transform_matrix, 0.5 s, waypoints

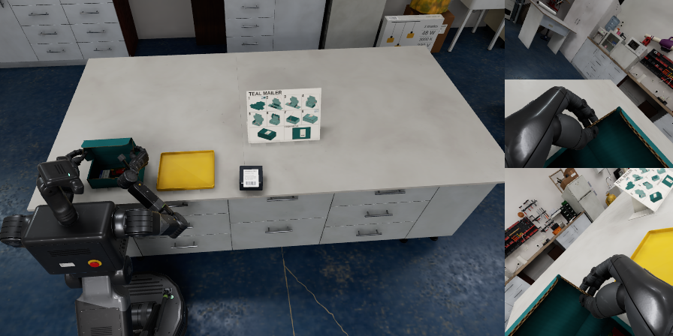R 547 -101 182, 84 48 -25, 50 -87 0, 0, tips 17 39 124, 24 54 125, 6 54 124, -10 40 59, -21 39 53. L 546 149 182, 84 -47 -26, -49 -87 0, 0, tips 17 -39 124, 24 -54 125, 6 -54 125, -10 -40 59, -21 -39 54. Base. Camera -705 -598 1466, 65 -5 -76, -8 -100 0
right matrix: 0.217 0.498 0.840 0.547 0.125 -0.867 0.482 -0.101 0.968 0.001 -0.251 0.182; gripper: 0.000; thumb: 0.017 0.039 0.124; index: 0.024 0.054 0.125; middle: 0.006 0.054 0.124; ring: -0.010 0.040 0.059; little: -0.021 0.039 0.053
left matrix: 0.225 -0.486 0.845 0.546 -0.123 -0.874 -0.470 0.149 0.967 0.002 -0.256 0.182; gripper: 0.000; thumb: 0.017 -0.039 0.124; index: 0.024 -0.054 0.125; middle: 0.006 -0.054 0.125; ring: -0.010 -0.040 0.059; little: -0.021 -0.039 0.054
base: 0.000 0.000 0.000

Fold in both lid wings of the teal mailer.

right matrix: 0.211 0.444 0.871 0.517 0.108 -0.896 0.431 -0.085 0.971 0.003 -0.238 0.151; thumb: 0.016 0.051 0.118; index: 0.022 0.045 0.121; middle: 0.006 0.049 0.122; ring: -0.010 0.041 0.057; little: -0.021 0.040 0.051
left matrix: 0.216 -0.436 0.874 0.516 -0.102 -0.900 -0.424 0.132 0.971 0.002 -0.239 0.152; thumb: 0.015 -0.052 0.119; index: 0.022 -0.047 0.123; middle: 0.006 -0.046 0.121; ring: -0.010 -0.041 0.056; little: -0.021 -0.040 0.052
